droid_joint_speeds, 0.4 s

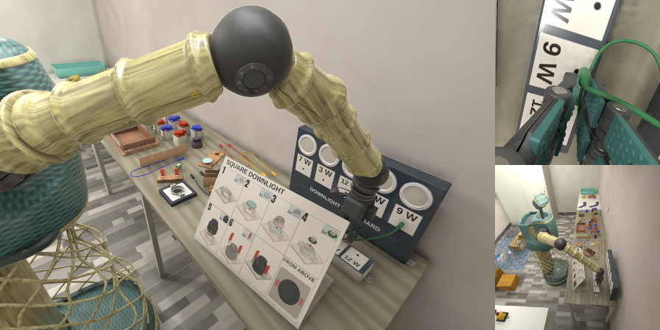R joints 124 38 6 77 -34 -48 -100, 806 -584 92, 0 1 -100, 100 9 0, 11. Torso joints 680. Base. Camera 203 -853 685, 51 68 -53, 81 -58 4

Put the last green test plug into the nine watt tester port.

[-0.01, -0.06, -0.08, 0.06, -0.07, 0.11, 0.09, 1.00, 0.000, 0.000, 0.000, 0.000]
